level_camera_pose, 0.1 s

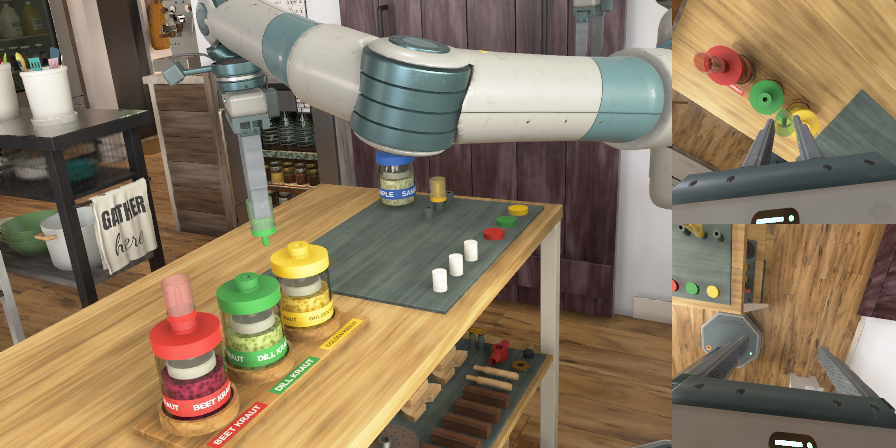R 563 254 1620, 0 100 0, 53 0 85, 128. L -138 292 925, 1 100 1, -23 0 97, 35. Base. Camera 532, -3 34 94, 100 10 0
R641564655500600500553500585128 L466573481501600501477500597035 B500500500

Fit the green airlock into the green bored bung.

L459577470500600500477500597025
